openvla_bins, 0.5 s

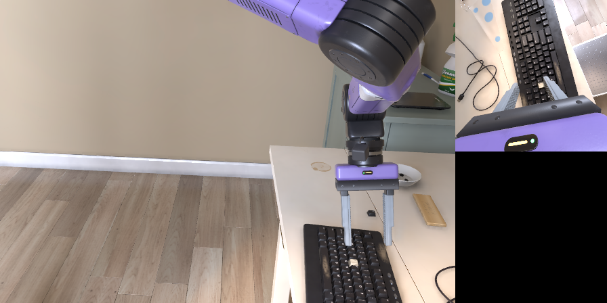R 269 167 872, 5 100 6, -99 4 16, 62. Camera 585, 4 -91 -42

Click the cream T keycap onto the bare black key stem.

118 106 116 155 117 147 162
